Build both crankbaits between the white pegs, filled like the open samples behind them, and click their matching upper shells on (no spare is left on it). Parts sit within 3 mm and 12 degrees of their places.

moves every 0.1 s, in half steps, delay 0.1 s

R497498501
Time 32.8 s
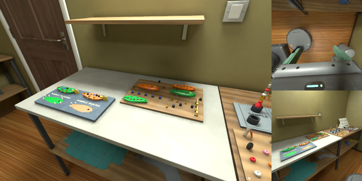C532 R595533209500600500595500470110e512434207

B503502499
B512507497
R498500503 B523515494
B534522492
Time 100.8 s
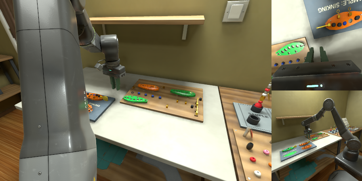C532 R478594405500600500416500555020e468494325

R584508566501510498500
R564512549
R539518531
R519514514
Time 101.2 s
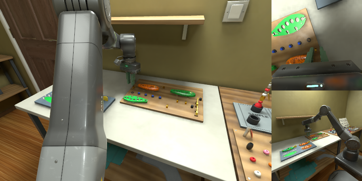C532 R494596418500600500420500559020e475503336

R507508504
hold
R499500497
hold
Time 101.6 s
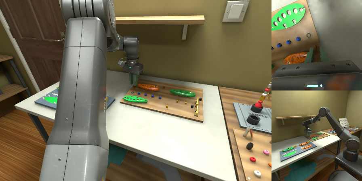C532 R495598420500600500419500559020e475504336

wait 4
R499498497
hold
hold
R501506498500502500500
R502514497500504500500
R502516497
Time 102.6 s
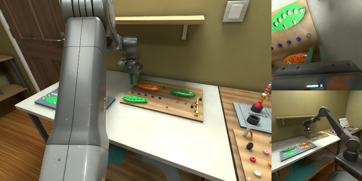C532 R495600420500600500420500560020e475504337

R501512498
R501508498
R501506498
hold
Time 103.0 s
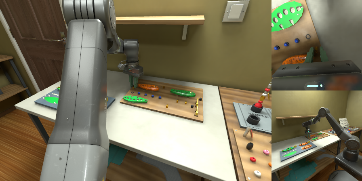C532 R496602419500600500421500561020e475505338

hold
R501498498502500501480
hold
R499498497500500500500
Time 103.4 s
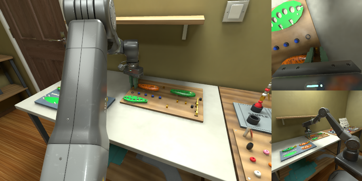C532 R496603419500600500421499561018e476505337

hold
hold
hold
R501486498
